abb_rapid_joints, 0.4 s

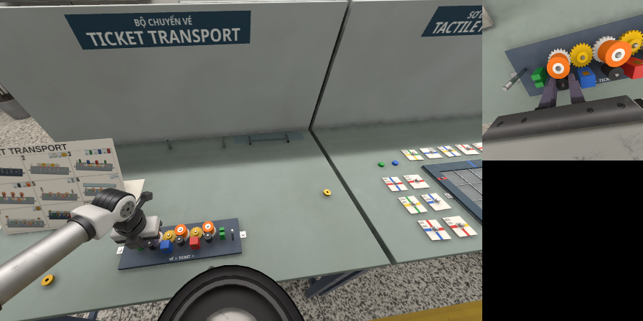R joints -105 102 106 131 91 70 -25, 502 240 876, 0 0 -100, 1 -100 0, 22. Torso joints 678. Base. Camera 250 -10 1471, 69 -9 -72, -12 -99 0
MoveAbsJ [-104.9,102.3,106.4,131.3,91.1,69.6,-25.1], vmax, fine, tool0;
g_MoveTo 22.4;
Set_torso [678.4];
Set_base [0.0,0.0,0.0];

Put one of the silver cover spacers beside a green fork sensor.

MoveAbsJ [-105.1,102.5,106.0,131.4,90.7,69.8,-25.0], vmax, fine, tool0;
g_MoveTo 36.9;
